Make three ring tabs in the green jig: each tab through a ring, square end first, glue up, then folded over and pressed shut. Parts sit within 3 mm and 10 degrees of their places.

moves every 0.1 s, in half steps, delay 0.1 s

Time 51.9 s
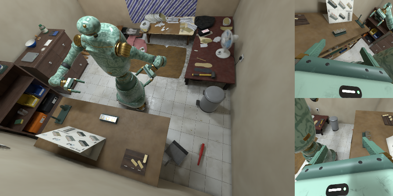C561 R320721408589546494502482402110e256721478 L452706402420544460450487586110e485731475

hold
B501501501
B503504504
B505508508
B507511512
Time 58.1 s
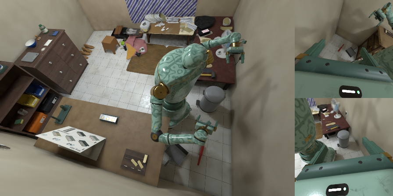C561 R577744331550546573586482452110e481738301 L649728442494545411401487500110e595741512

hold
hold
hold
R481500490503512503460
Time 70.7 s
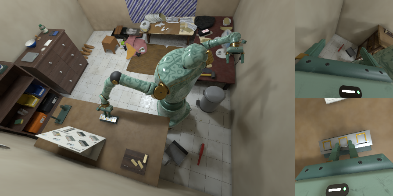C561 R365771353486584447403499524027e420670386 L649728442494545411401487500110e595741512

hold
hold
hold
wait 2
R499484501
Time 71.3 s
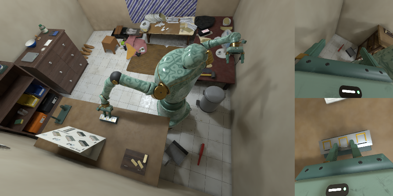C561 R365771353486584447403499524038e420670386 L649728442494545411401487500110e595741512

R503470497e510474484
R519464474e515462473
R536470446e519456463
R550482426e519458446
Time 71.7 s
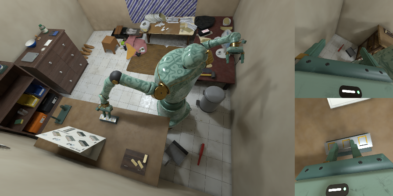C561 R369764347486584448403499525038e423663381 L649728442494545411401487500110e595741512

R561494414e519466432
R565500407e519472437
R565502407e515480459
R565502410e510488479
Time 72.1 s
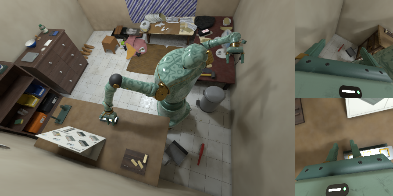C561 R383764328486584448403499525038e427657369 L649728442494545411401487500110e595741512

R565502410e506494491
R564500409e497504503
R565502407
R566504408499500499500
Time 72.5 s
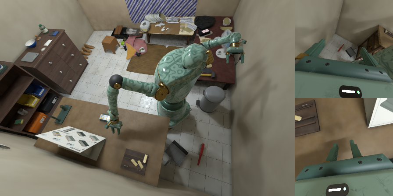C561 R397765308486584448403499525038e426658370 L649728442494545411401487500110e595741512

R565502410
R562498410
R564500409
R565502407e482538438
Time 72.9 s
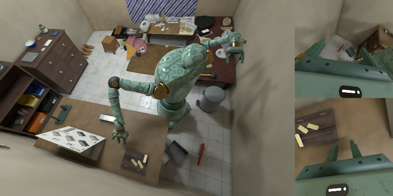C561 R411765288486584447403499525038e418672372 L649728442494545411401487500110e595741512

R564500409e488538429
R564500409e495536422
R564502409e500536419
R565502407e506540416
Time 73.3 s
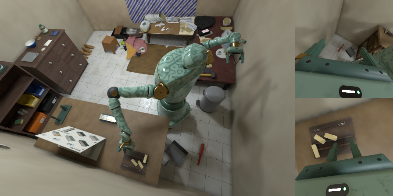C561 R425766268486584448403499525038e416680356 L649728442494545411401487500110e595741512

R564500409e511542419
R562502413e514546425
R558506420
R544514437
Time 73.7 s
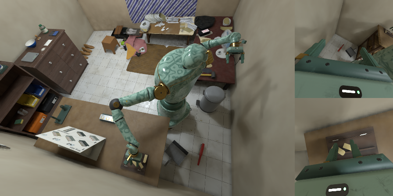C561 R437767252486584448403500525038e418687342 L649728442494545411401487500110e595741512

R529522459
R514524480
R503524494
R499516501
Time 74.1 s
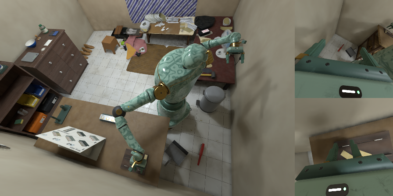C561 R442772244486584447403499525038e422695332 L649728442494545411401487500110e595741512

hold
hold
R500498500
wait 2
R499510499
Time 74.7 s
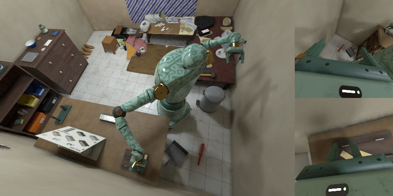C561 R442773244486584447403500525038e422695332 L649728442494545411401487500110e595741512

R497518500
R497518500
R499514499499502499500
hold
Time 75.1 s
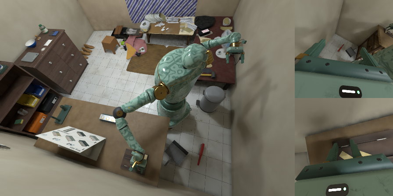C561 R442776244486584447403500525038e423696331 L649728442494545411401487500110e595741512

R500502500500500500500
hold
hold
R500498500500500500484
hold
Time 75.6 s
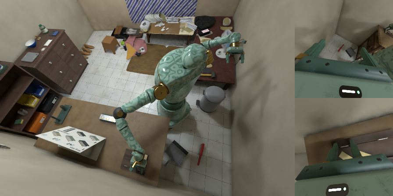C561 R442777243486584447403500525038e423696330 L649728442494545411401487500110e595741512

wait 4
R499500501
hold
Re503492497
R500496500
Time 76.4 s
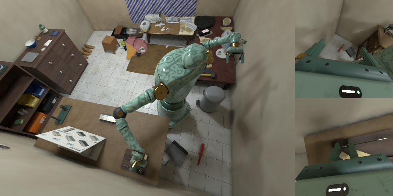C561 R442777244486584447403500525027e423696330 L649728442494545411401487500110e595741512

R500486500
R499472501
R494452509e496470516
R486440523e491456533
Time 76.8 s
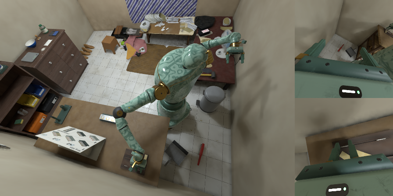C561 R442773244486584447403500525027e422692332 L649728442494545411401487500110e595741512

R470452551500500497500
R454474576500500494500
R448488588
R445494591501500496500e487452579
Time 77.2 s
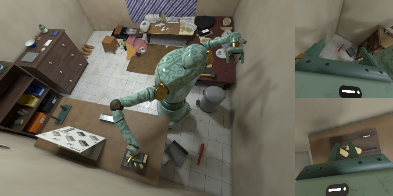C561 R434764256488583446403502525027e419679346 L649728442494545411401487500110e595741512

R443498593501500496500e490462582
R445500594500500494500e496464582
R445500594e503464578
R445498591500500497500e511462572
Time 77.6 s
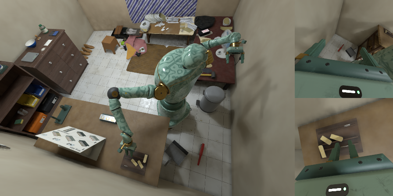C561 R423763276490584446403505525027e418671363 L649728442494545411401487500110e595741512

R445498591501500496500e519454558
R448500591500500494500e536434521
R449498581e557416464
R453498571e560428435
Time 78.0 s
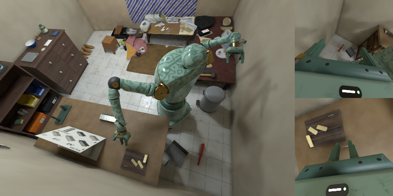C561 R411763295493584446404508525027e426658368 L649728442494545411401487500110e595741512

R461498563500500497500e539458451
R467496557e515482484
R468498553e506492500
R471498547e501498504
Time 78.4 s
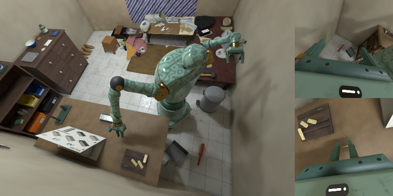C561 R404762307494584446404509525027e431652362 L649728442494545411401487500110e595741512

R472500546500500497500e501500501
R470500551e503500489
R464500560500500497500e501504476
R460498567500500497500e497508475
